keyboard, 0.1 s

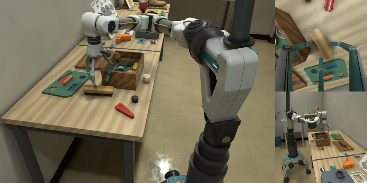R -185 566 935, 0 100 0, -92 0 -40, 76, tips 0 -45 200, 38 22 200, -39 22 199. Base. Camera 633, 1 55 83, 100 -2 0

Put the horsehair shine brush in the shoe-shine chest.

> z10
